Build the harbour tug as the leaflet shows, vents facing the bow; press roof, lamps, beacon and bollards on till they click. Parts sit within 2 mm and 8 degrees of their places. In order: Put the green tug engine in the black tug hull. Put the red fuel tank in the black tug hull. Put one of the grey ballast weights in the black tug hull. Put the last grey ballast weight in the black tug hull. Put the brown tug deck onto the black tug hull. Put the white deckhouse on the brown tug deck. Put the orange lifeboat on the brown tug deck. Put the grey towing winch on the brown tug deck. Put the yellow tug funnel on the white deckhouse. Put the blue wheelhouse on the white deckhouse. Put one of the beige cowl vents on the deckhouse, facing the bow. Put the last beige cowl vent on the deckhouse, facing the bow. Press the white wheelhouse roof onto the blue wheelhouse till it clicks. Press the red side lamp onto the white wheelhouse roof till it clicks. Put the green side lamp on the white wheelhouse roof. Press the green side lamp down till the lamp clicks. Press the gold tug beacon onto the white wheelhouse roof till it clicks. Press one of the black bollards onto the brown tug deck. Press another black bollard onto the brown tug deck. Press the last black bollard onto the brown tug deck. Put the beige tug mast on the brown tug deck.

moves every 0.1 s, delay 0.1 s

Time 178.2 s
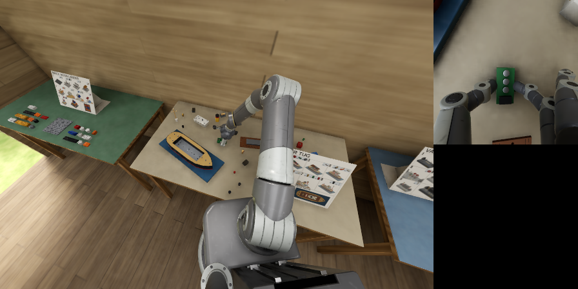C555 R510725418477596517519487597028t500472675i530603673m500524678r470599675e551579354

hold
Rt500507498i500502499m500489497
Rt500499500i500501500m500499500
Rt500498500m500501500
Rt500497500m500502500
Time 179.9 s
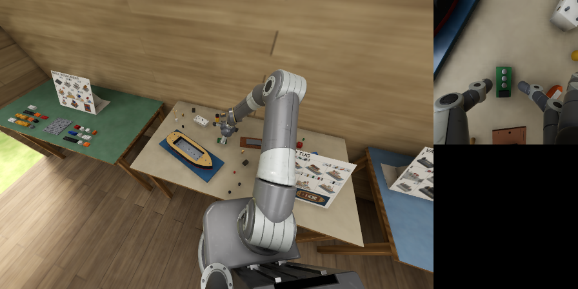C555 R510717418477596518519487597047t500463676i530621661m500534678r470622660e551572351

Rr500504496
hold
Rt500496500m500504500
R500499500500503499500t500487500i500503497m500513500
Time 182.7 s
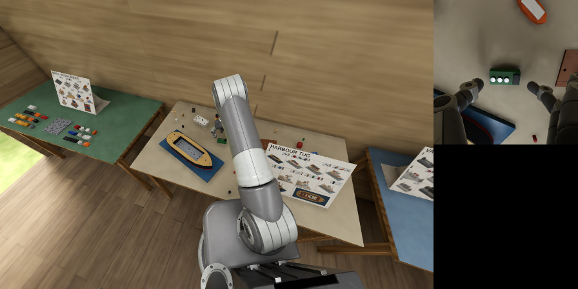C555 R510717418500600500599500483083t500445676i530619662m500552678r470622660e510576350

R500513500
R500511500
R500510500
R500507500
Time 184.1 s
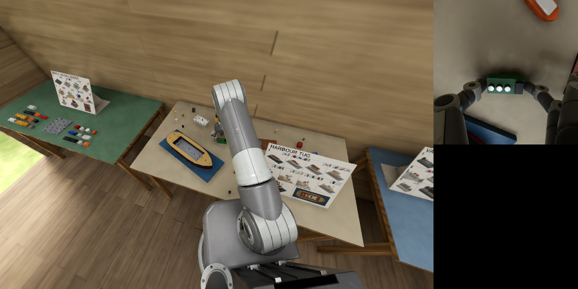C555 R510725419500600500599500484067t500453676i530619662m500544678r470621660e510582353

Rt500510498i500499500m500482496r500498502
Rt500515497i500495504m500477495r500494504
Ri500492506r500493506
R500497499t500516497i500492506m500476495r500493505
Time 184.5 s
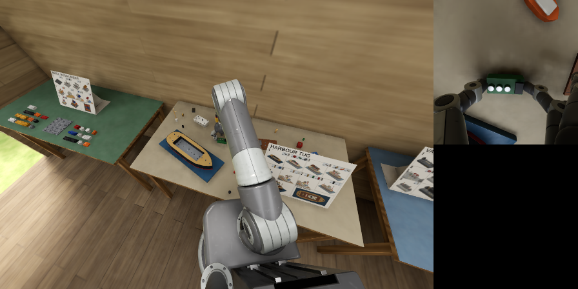C555 R510725419500600500599500484064t500454676i530618663m500542678r470618663e510582353

R500494499i500492505r500492505
R500489500i500492505r500492505
R500486501i500492505r500492505
R500485500i500492505r500492505
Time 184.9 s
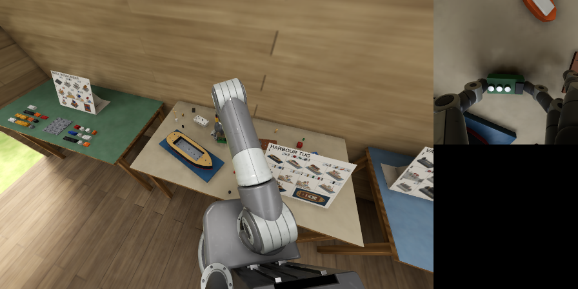C555 R510722418500600500599500484064t500455676i530608669m500542678r470608670e510580352

R500485499
R500486500
R500489500
R500494500
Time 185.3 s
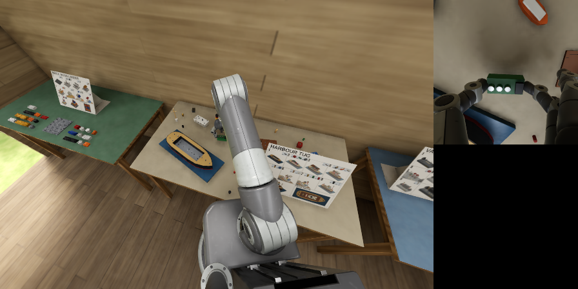C555 R510716419500600500599500484064t500455676i530601674m500542678r470600674e510575350

hold
hold
hold
R497493499
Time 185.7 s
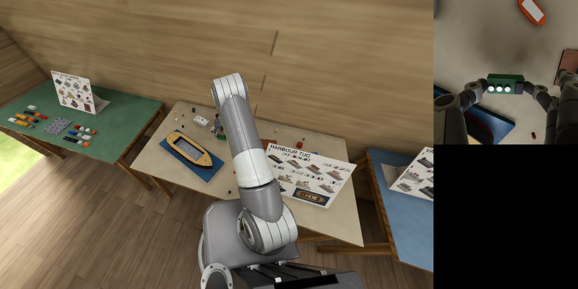C555 R510714418500600500599500484064t500455676i530600674m500542678r470600675e510575349

R491487497500501500500
R479484493500504500500
R468484489500507500500
R456484486500510500500
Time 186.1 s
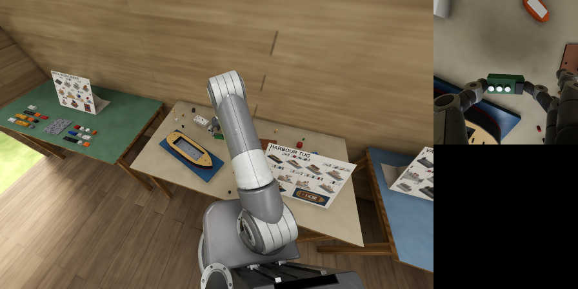C555 R503709416500600500598500480064t500455676i530600674m500542678r470600675e507571347

R449486483500513500500e471491481
R445489482500516500500e469495480
R445492482499517500500e467499480
R443493482499516500500e466502479
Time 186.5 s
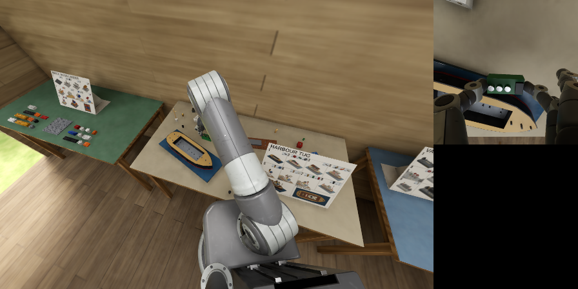C555 R481703409500600500591500459064t500455676i530600674m500542678r470600675e495567338

R443495482500515500500e467504479
R446499482500513500500e470507481
R451502484500510500500e474509484
R464508488500506500500e481511491
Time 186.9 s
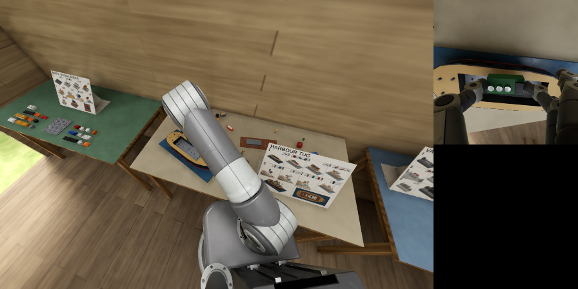C555 R457702401500600500580500440064t500455676i530600674m500542678r470600675e480569329

R479512493
R491509497
hold
hold
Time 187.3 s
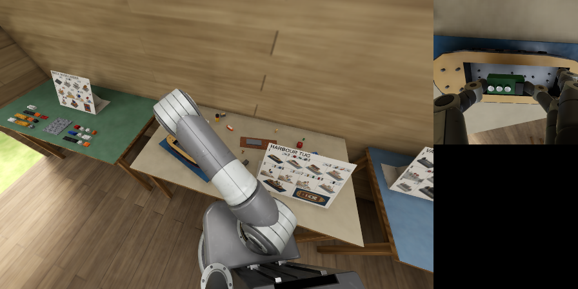C555 R448705398500600500578500438064t500455676i530600674m500542678r470600675e474573326

R501500500
R500501500
R498501500500501500500
R497501500
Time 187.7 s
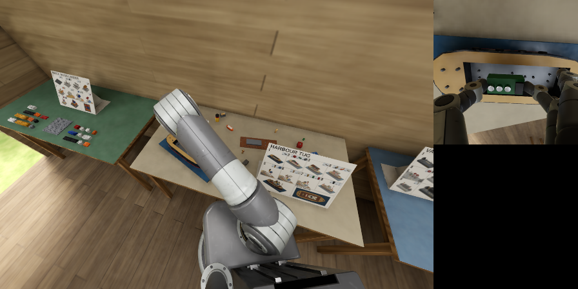C555 R448706398500600500578500438064t500455676i530600674m500542678r470600675e474573327

R496501500
R497502500
R498505500
R499510500
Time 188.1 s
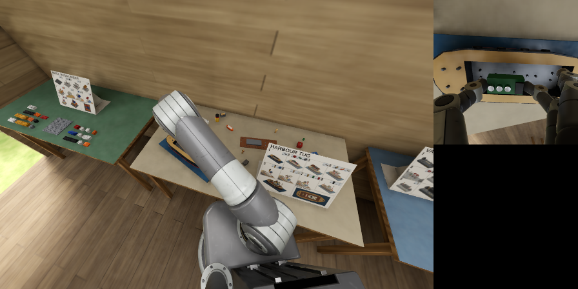C555 R446707398500600500578500437064t500455676i530600674m500542678r470600675e473574327

R500512500
R500512500
R500511500
R500511500
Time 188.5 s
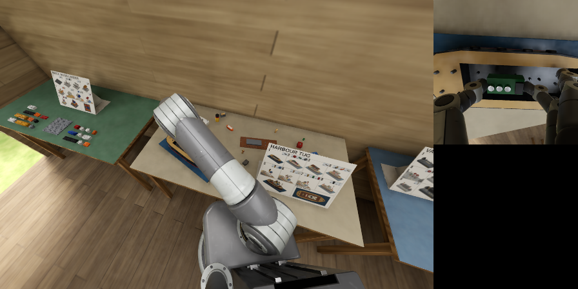C555 R446712398500600500578500437064t500455676i530600674m500542678r470600675e472578328

R500509500
R500506500
R500504500
R500504500
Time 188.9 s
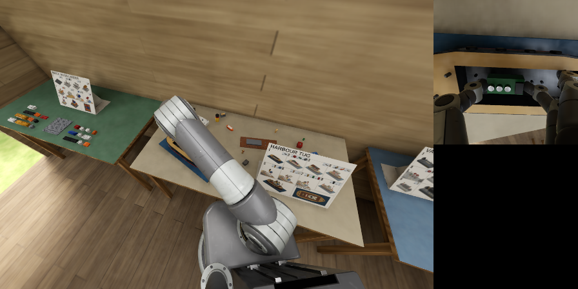C555 R446715398500600500578500437064t500455676i530601674m500542678r470600675e472580329

R501505500
R501505500
hold
hold
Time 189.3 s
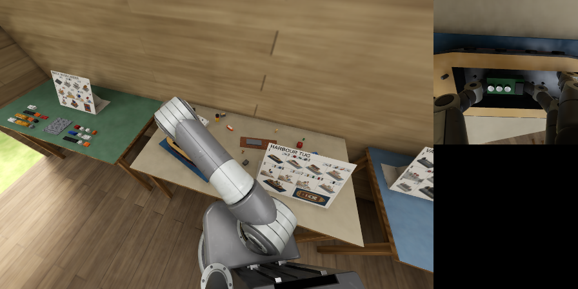C555 R446717398500600500578500437064t500455676i530601674m500542678r470600675e471582329

Rt500512498m500482496
Rt500504499m500494499
Rt500499500m500501500
Rt500498500m500502500
Rt500497500m500503500
Rt500496500m500504500
R500498500t500496500
R500493500t500498500
R500487500
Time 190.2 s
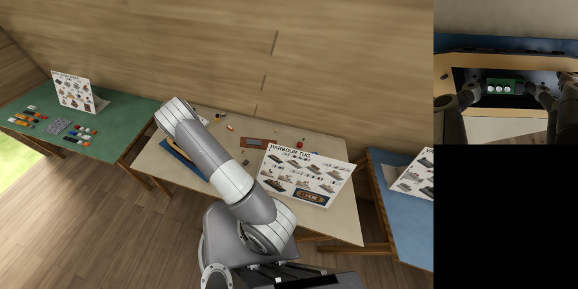C555 R446717398500600500578500437073t500450676i530600674m500547678r470600675e471581329

R500483500i500501499
R500481500
R501482500i500503499m500501500r500502499
R501484501i500513492r500513492
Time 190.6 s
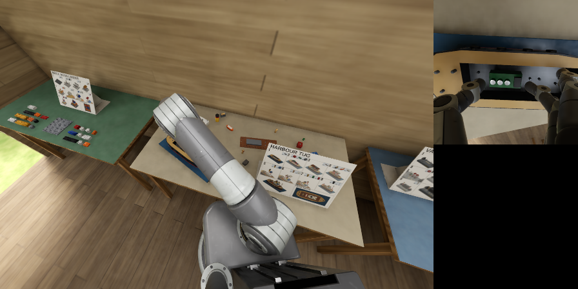C555 R446710398500600500578501437074t500449676i530600674m500547678r470600675e472577328

R500487500i500515490r500514491
R500492500i500511492r500513491
Ri500512491r500512491
Ri500510492r500511491
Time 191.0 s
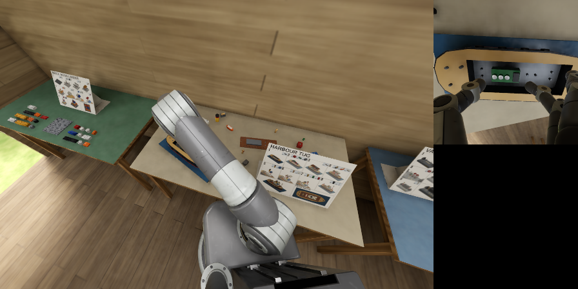C555 R446704398500600500578500437075t500450676i530614666m500548678r470612667e473573326

Rr500509493
Ri500503497
Rt500493502i500502498m500507502
Rt500481504m500520503
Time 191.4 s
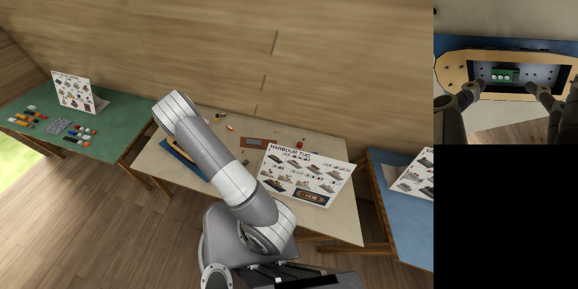C555 R446705398500600500578500437075t500450676i530623659m500548678r470624658e473574326

Rt500466502i500504496m500528502
Rt500465499m500534499
Rt500477498m500525497
hold
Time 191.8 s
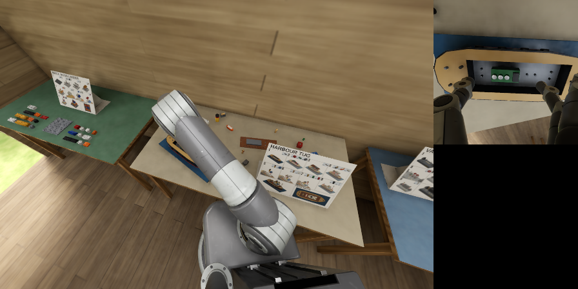C555 R446705398500600500578500437132t500421679i530622659m500576681r470624657e473574326

Rt500493498i500504496
Rt500496498
R501499500t500502499i500503497m500496500
R506496500t500511499m500488500
